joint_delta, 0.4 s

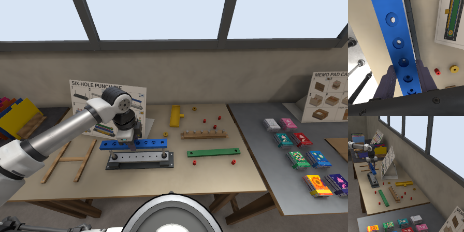R joints -92 98 80 131 77 92 50, 558 152 153, 0 -1 -100, 100 0 0, 36. Torso joints 619. Base. Camera 252 -2 613, 71 -2 -71, -3 -100 0

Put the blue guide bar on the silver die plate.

R502497509503509495497464 B500500500
